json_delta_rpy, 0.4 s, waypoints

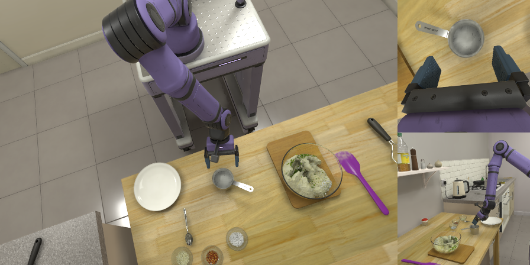R 762 -60 882, 55 -13 -82, -24 -97 -1, 94. Camera 1049 -98 1830, -41 -1 -91, 26 96 -13

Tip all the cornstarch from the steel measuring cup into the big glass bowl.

{"arm": {"position": {"x": 36.0, "y": -14.5, "z": -80.5}, "rotation": {"roll": -0.4, "pitch": -0.4, "yaw": 0.0}}}
